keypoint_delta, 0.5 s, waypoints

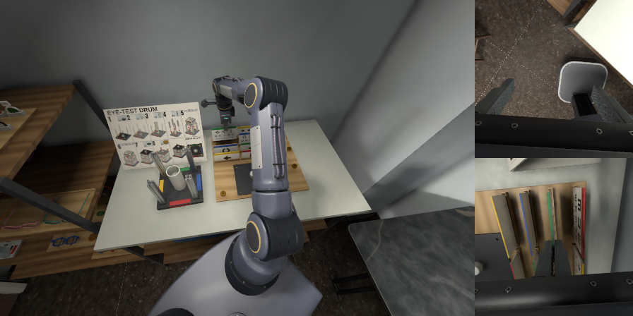R -57 611 668, 0 100 0, -14 0 99, 2. L -548 427 36, 0 100 0, 74 0 67, 110. Base. Head -42 52. Camera 1601, 0 79 61, 100 0 0

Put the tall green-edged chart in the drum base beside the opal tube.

R478371483492499505510499495 L500500500500500500500500500 B500500500
